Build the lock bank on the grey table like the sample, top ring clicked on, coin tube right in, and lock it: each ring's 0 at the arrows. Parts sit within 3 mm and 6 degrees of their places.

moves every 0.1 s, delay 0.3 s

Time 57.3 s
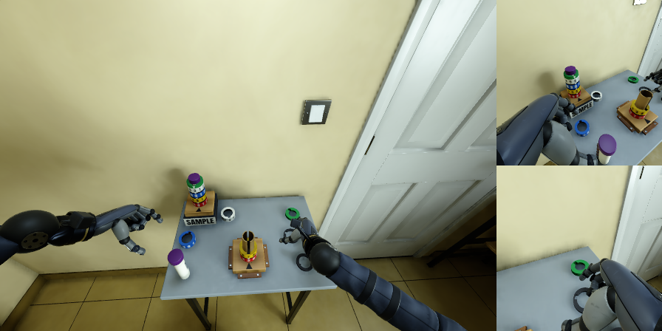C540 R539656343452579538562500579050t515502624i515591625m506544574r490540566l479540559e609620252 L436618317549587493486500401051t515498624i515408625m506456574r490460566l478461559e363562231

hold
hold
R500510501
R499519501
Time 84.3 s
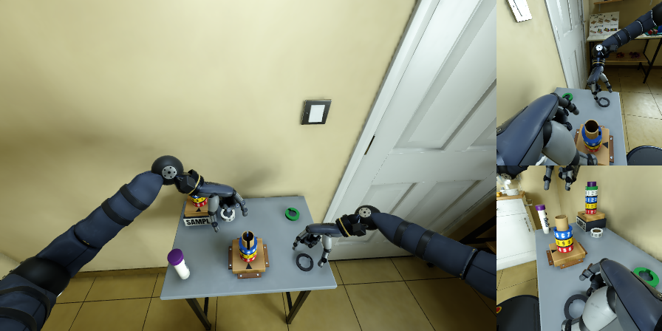C540 R551658322463579450419500559050t515503624i515591626m506544575r490541566l478539559e624592270 L487618328529587461419500441051t515498625i515408626m506456574r490460566l478461560e401601282

L458500490499482499500
L458501490500481500500
L458501490500481500500
L458500490499482500500
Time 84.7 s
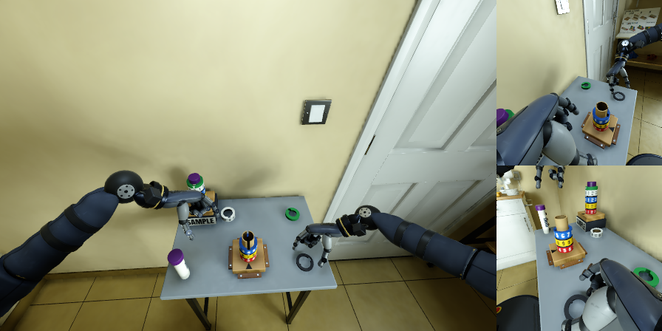C541 R551658322463579450419500559050t515503624i515591626m506544575r490541566l478539559e625592270 L469618324539587470439500420051t515498625i515408626m506456574r490460566l478461560e384599265

L458500490499482500500
L459500491500482500500
L465500492500485499500
L474500493500489499500
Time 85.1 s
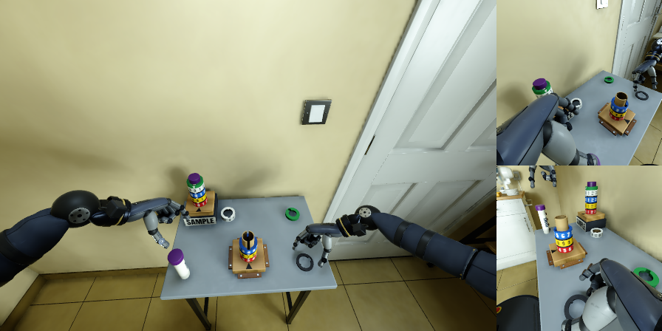C540 R551658322463579450419500559050t515503624i515591626m506544575r490541566l478539559e625592270 L450618320546587483465500406051t515498625i515408626m506456574r490460566l478461560e371588245

L486500497499494500500
L496500500
hold
hold
